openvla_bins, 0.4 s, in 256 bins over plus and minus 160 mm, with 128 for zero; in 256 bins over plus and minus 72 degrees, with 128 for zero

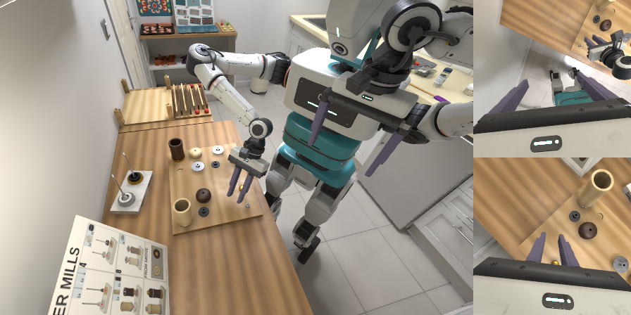R -4 136 764, -31 87 39, -79 -46 41, 33. L 237 -9 496, -4 70 71, -73 -51 46, 128. Base. Camera 719, 4 -70 -71

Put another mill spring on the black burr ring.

160 131 126 128 125 124 66 128 128 128 128 128 128 255 128 128 128
